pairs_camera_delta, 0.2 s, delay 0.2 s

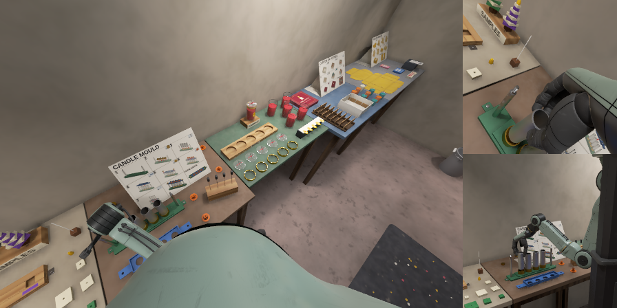R -474 298 683, 0 63 78, -87 -38 32, 30, tips 19 31 149, 31 80 150, 8 80 150, -13 51 67. Base. Camera 874, 0 -63 -78

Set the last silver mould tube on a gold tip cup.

position x=+2 y=+8 z=+8 rotation rx=-0.5 ry=+0.0 rz=+0.0 grip=-15 thumb thumb_x=+2 thumb_y=+16 thumb_z=-4 index index_x=-1 index_y=-9 index_z=-2 middle middle_x=+0 middle_y=-9 middle_z=-3 ring ring_x=+0 ring_y=-1 ring_z=+1 | base forward=+0 left=+0 turn_left=+0.0
